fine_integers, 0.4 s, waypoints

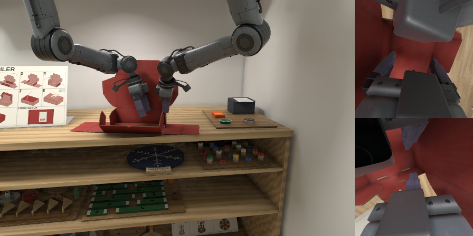R 412 -124 81, 39 5 -92, 91 -16 37, 0. L 377 -34 81, -3 -30 -95, -99 11 0, 94. Base. Camera -718 -128 324, 97 -4 -24, -4 -100 0
41244,-12402,8079,21907,18750,4906,0,37718,-3375,8068,19346,-21634,2999,9373,0,0,0

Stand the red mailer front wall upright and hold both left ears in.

41364,-12588,7296,21899,18740,4827,4,36263,5349,11432,20385,-22976,1043,7373,-2,18,5
